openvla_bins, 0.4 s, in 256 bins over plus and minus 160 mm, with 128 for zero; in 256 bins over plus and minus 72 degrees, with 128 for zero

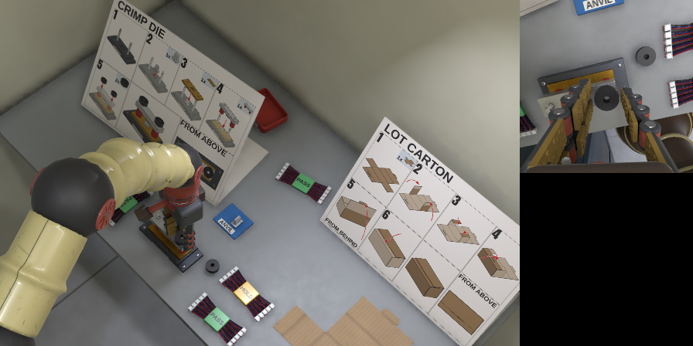R -161 129 1799, -6 51 86, 55 73 -40, 35. Base. Camera 2489, 6 -51 -86

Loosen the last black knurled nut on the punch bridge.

128 128 128 123 172 201 68 128 128 128
